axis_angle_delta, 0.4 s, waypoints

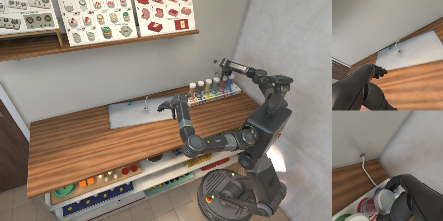R 595 -491 1011, -1 0 -100, 9 -100 0, 63, tips 15 8 124, 24 85 125, 6 85 125, -10 41 61, -22 39 55. L 511 340 1109, 0 0 -100, -100 0 0, 96, tips 15 12 123, 21 -106 124, 4 -106 125, -13 -107 122, -28 -104 102. Base. Camera -182 1077 2064, 51 -53 -68, -69 -72 4

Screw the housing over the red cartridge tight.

right position: -0.2 0.0 0.1; rotation: 0.01 0.00 1.00 52.1; gripper: 6.3; thumb: 0.0 0.0 0.0; index: 0.0 0.0 0.0; middle: 0.0 0.0 0.0; ring: 0.0 0.0 0.2; little: 0.0 0.0 0.2
left position: 0.0 0.0 0.0; rotation: 0.26 -0.95 0.17 0.1
base: 0.0 0.0 0.0
